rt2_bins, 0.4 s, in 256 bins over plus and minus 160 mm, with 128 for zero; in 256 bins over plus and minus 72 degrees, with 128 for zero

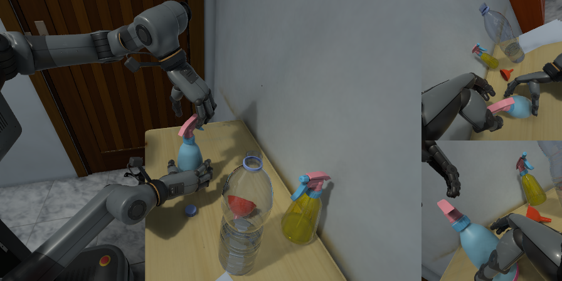R 546 36 840, 29 90 -31, 95 -31 -1, 94, tips 17 -9 123, 29 102 125, 6 102 125, -18 102 121. L 555 57 993, -4 26 -96, -75 63 20, 47, tips 17 -15 124, 26 -79 125, 6 -78 125, -15 -79 121. Camera 490 -455 1302, 19 78 -60, 97 -23 1

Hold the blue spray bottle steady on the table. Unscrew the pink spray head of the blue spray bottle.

0 138 158 119 128 128 128 48 128 135 128 127 121 128 128 123 128 128 123 128 129 128 111 128 128 126 164 128 124 128 128 133 128 128 133 128 128 133 128
